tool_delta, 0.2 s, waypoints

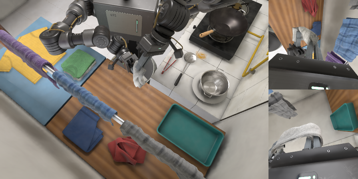R 21 656 320, 55 10 -83, 5 99 15, 4. L 17 533 313, -46 82 -34, -66 -57 -48, 7. Base. Camera 1751, -1 93 38, 100 1 0

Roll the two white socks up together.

R500496501502499520496 L499501500501499500499 B500500500
